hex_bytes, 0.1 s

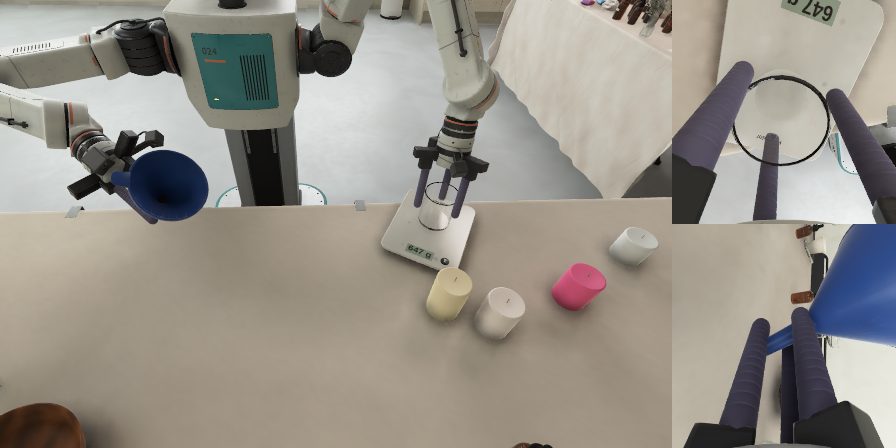R -290 440 432, 77 34 -54, 53 -81 24, 26. L 242 527 558, -6 96 -27, -100 -8 -5, 77. Camera 603, 2 73 68, 100 -3 0

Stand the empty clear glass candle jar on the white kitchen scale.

87986E8817E27E0806DBD8128007BE800800800237
